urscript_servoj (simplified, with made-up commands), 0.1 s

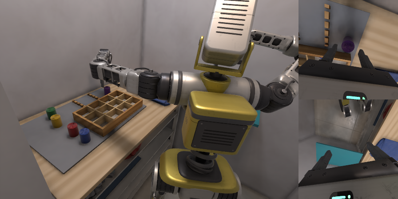R joints 127 46 -92 121 -55 97 -103, 308 -147 302, 0 0 -100, 0 100 0, 110. L joints 81 61 -80 50 -95 89 53, 487 550 96, 0 0 -100, 90 -44 0, 66. Torso joints 377. Base. Camera -481 190 582, 86 5 -51, 10 -99 7
right: servoj([2.2169, 0.7949, -1.6108, 2.1112, -0.9650, 1.6946, -1.7953])
right: rq_move(0)
left: servoj([1.4200, 1.0699, -1.3945, 0.8767, -1.6514, 1.5603, 0.9184])
left: rq_move(102)
set_torso([0.377])
set_base([0.000, 0.000, 0.0000])

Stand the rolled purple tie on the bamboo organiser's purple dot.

left: servoj([1.4071, 1.0718, -1.3949, 0.8805, -1.6503, 1.5462, 0.9208])
set_base([0.000, 0.000, -0.0001])
